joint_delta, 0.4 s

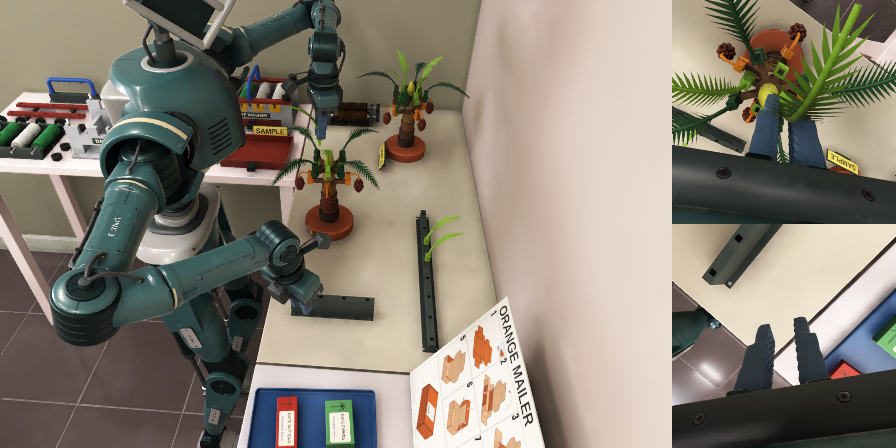R joints 93 91 -106 135 -97 67 -11, 317 -304 1012, 14 20 -97, 82 -57 0, 19. L joints 103 40 -87 126 109 -93 -75, 319 113 1148, -6 -2 -100, -32 95 0, 10. Torso joints 496. Base. Camera 429 -978 1823, -5 75 -66, 100 7 0

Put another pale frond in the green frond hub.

R500500500501500500501500 L443478484516441517361490 B500500500
